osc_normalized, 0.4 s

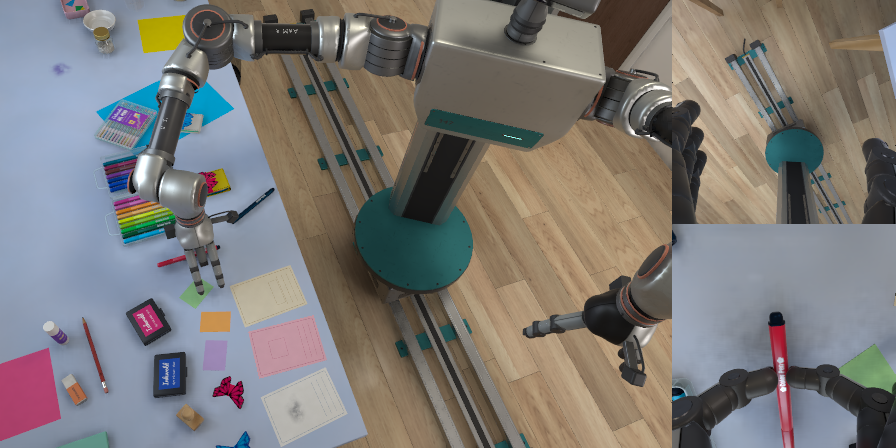R 496 -572 18, 6 4 -100, 83 56 7, 5, tips 0 -14 129, 23 93 136, 0 9 131, -23 95 136. L 661 129 368, 0 0 -100, 0 -100 0, 126, tips 0 76 145, 23 -74 147, 0 -74 147, -23 -74 147. Base. Camera 1004 -279 1115, -52 0 -86, -19 98 11

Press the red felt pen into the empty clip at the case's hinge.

[-0.271, -0.307, 0.214, 0.032, 0.015, 0.001, 1.00, 0.000, 0.000, 0.000, 0.000, 0.000, 0.000, 0.000, 0.000, 0.000, 0.000, 0.000, 0.000, 0.000, 0.000, 0.000, 0.000, 0.000, 0.000, -1.00, 0.000, 0.000, 0.000, 0.000, 0.000, 0.000, 0.000, 0.000, 0.000, 0.000, 0.000, 0.000, 0.000, 0.000, 0.000]
